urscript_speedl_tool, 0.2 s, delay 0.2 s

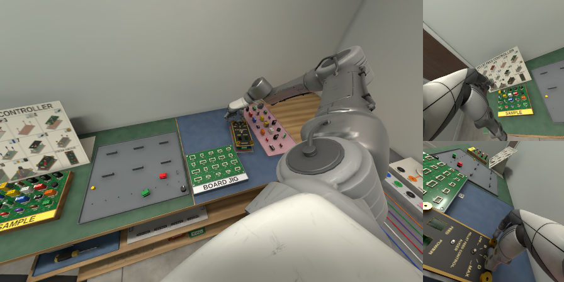R 127 586 664, 1 100 0, -100 1 5, 14, tips 16 29 122, 18 72 124, 7 47 80, -11 43 71. L -600 226 109, 0 100 0, 63 0 -77, 104, tips 9 10 133, 25 -112 135, 6 -113 135, -11 -113 131. Base. Head -39 48. Camera 644, 0 75 66, 100 0 0

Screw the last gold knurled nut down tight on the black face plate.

speedl(in_tool([0.000, 0.002, -0.001, 0.05, -0.02, -2.04]), a=5) # right
rq_move(219) # right
set_thumb([0.000, 0.000, 0.000]) # right
set_index([0.000, 0.000, 0.000]) # right
set_middle([0.000, 0.000, 0.000]) # right
set_ring([0.000, 0.000, 0.000]) # right
speedl(in_tool([0.000, 0.000, 0.000, 0.00, 0.00, 0.00]), a=5) # left
rq_move(0) # left
set_thumb([0.000, 0.000, 0.000]) # left
set_index([0.000, 0.000, 0.000]) # left
set_middle([0.000, 0.000, 0.000]) # left
set_ring([0.000, 0.000, 0.000]) # left
set_base([0.000, 0.000, 0.00])
set_head([0.00, 0.00])
